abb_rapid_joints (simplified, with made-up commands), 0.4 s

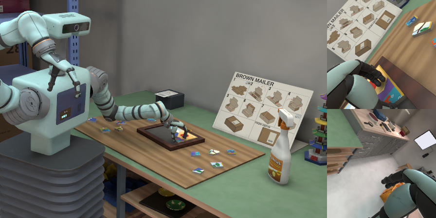R joints 33 134 0 98 155 -90 42, 363 -392 505, 0 0 -100, 100 0 0, 81, tips 13 -10 103, 18 89 104, 3 90 105. L joints -9 41 13 123 37 -105 93, 354 509 41, 9 14 -99, -56 -81 -17, 45, tips 12 -11 105, 18 -68 105, 4 -68 105. Torso joints 286. Base. Camera 1137 -1366 874, -40 86 -32, 90 44 5
T_ROB_R: MoveAbsJ [33.3,133.9,0.1,97.5,154.9,-90.3,42.3], v10, fine, tool0;
T_ROB_R: g_MoveTo 80.6;
T_ROB_R: Set_thumb [12.6,-10.4,103.3];
T_ROB_R: Set_index [17.8,89.0,104.3];
T_ROB_R: Set_middle [3.4,89.6,105.3];
T_ROB_L: MoveAbsJ [-9.3,40.9,12.9,122.8,37.2,-105.0,92.5], v10, fine, tool0;
T_ROB_L: g_MoveTo 44.5;
T_ROB_L: Set_thumb [12.1,-10.7,104.7];
T_ROB_L: Set_index [17.9,-68.0,105.1];
T_ROB_L: Set_middle [3.5,-67.6,105.2];
Set_torso [285.9];
Set_base [0.0,0.0,0.0];

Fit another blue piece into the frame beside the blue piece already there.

T_ROB_L: MoveAbsJ [-9.2,40.8,13.8,123.8,38.4,-106.4,92.5], v20, fine, tool0;
T_ROB_L: g_MoveTo 44.8;
T_ROB_L: Set_thumb [12.2,-11.2,104.7];
T_ROB_L: Set_index [17.8,-67.8,105.1];
T_ROB_L: Set_middle [3.6,-67.7,105.2];
Set_base [-0.2,0.0,0.0];
